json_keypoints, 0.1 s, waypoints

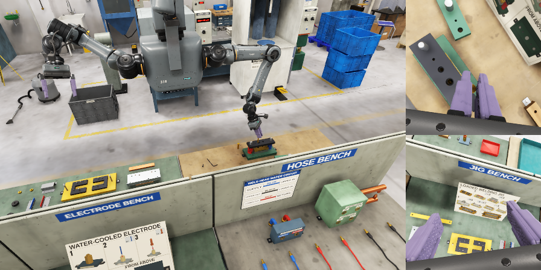R 301 -520 1602, 59 -1 -81, 34 -90 26, 94. L 175 519 1056, 31 32 -89, 71 -70 0, 11. Base. Camera 1314 -128 2072, -77 17 -62, 24 97 -3
{"right": {"points": [230.0, -519.3, 1699.3, 281.2, -468.9, 1587.6, 320.5, -571.7, 1617.4]}, "left": {"points": [137.3, 480.6, 1163.5, 186.1, 508.3, 1056.2, 163.8, 530.3, 1056.3]}, "base": [0.0, 0.0, 0.000]}

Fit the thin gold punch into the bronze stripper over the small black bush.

{"right": {"points": [230.1, -519.2, 1699.3, 281.4, -468.9, 1587.5, 320.6, -571.6, 1617.4]}, "left": {"points": [113.8, 523.7, 1157.5, 158.3, 555.6, 1050.3, 144.0, 569.6, 1050.3]}, "base": [0.0, -0.1, 0.000]}
